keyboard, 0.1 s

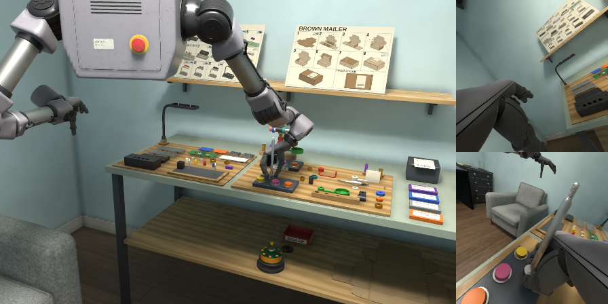R 184 544 1445, -6 95 -30, -99 -1 17, 17, tips 15 31 124, 22 64 125, 5 64 125, -12 43 56, -28 40 51. L -552 347 1436, 3 86 50, -5 50 -86, 96, tips 15 12 123, 26 -105 124, 5 -106 125, -16 -106 122, -40 -102 103. Base. Camera 1377, 1 30 95, 100 -2 0

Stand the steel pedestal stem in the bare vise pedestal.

R> f1 e7 x15 thumb 0 -2 1 index 0 1 0
